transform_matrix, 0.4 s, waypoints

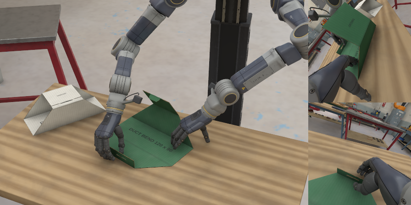R 606 -291 26, 19 28 -94, 90 -44 5, 31, tips 15 24 124, 21 70 126, 4 70 125, -12 70 122, -27 72 109. L 469 -59 16, 0 1 -100, -32 95 0, 96, tips 15 12 123, 22 -106 124, 4 -107 125, -13 -107 122, -28 -104 102. Base. Camera 1753 166 1071, -80 -22 -56, -25 97 -2
right matrix: 0.403 0.895 0.190 0.606 0.851 -0.443 0.283 -0.291 0.337 0.047 -0.940 0.026; gripper: 0.031; thumb: 0.015 0.024 0.124; index: 0.021 0.070 0.126; middle: 0.004 0.070 0.125; ring: -0.012 0.070 0.122; little: -0.027 0.072 0.109
left matrix: -0.947 -0.321 0.000 0.469 -0.321 0.947 0.005 -0.059 -0.002 0.005 -1.000 0.016; gripper: 0.096; thumb: 0.015 0.012 0.123; index: 0.022 -0.106 0.124; middle: 0.004 -0.107 0.125; ring: -0.013 -0.107 0.122; little: -0.028 -0.104 0.102
base: 0.000 0.000 0.000

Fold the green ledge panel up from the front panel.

right matrix: 0.411 0.891 0.191 0.604 0.847 -0.451 0.282 -0.291 0.337 0.046 -0.940 0.025; gripper: 0.025; thumb: 0.015 0.029 0.124; index: 0.021 0.067 0.125; middle: 0.004 0.068 0.125; ring: -0.012 0.065 0.122; little: -0.027 0.067 0.109
left matrix: -0.947 -0.321 -0.025 0.467 -0.322 0.945 0.055 -0.054 0.006 0.061 -0.998 0.004; thumb: 0.015 0.013 0.123; index: 0.021 -0.106 0.124; middle: 0.003 -0.103 0.127; ring: -0.012 -0.107 0.122; little: -0.028 -0.105 0.102
